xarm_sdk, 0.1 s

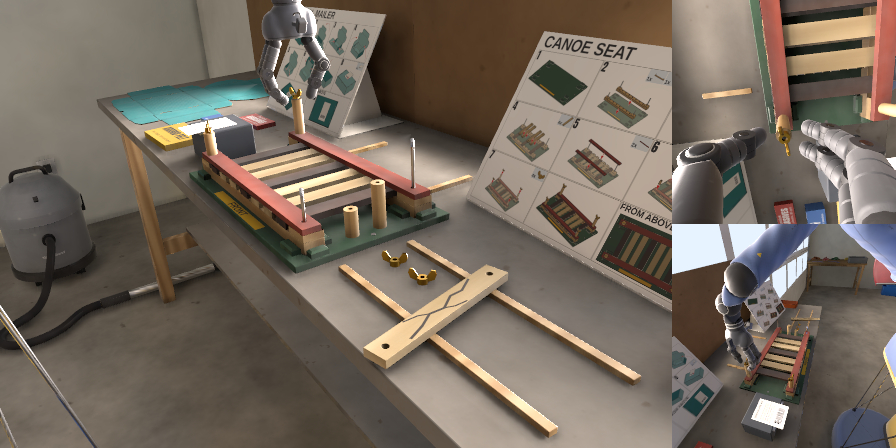R 783 171 964, -1 -1 -100, -98 18 1, 43, tips 0 -34 176, 15 32 178, -15 32 178. Base. Camera 256 -957 1244, 42 80 -43, 86 -50 -8
arm.set_servo_cartesian([783.2, 170.7, 964.2, 179.2, -0.5, -100.1])
arm.set_gripper_position(242)
arm.move_thumb(0.0, -34.0, 176.4)
arm.move_index(15.2, 31.6, 177.8)
arm.move_middle(-15.2, 32.1, 178.1)
base.move(0.0, 0.0, 0.0)

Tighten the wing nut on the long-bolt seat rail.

arm.set_servo_cartesian([783.4, 171.2, 965.0, 179.3, 0.0, -73.1])
arm.set_gripper_position(244)
arm.move_thumb(0.0, -33.8, 176.4)
arm.move_index(15.2, 31.7, 177.8)
arm.move_middle(-15.2, 32.1, 178.0)
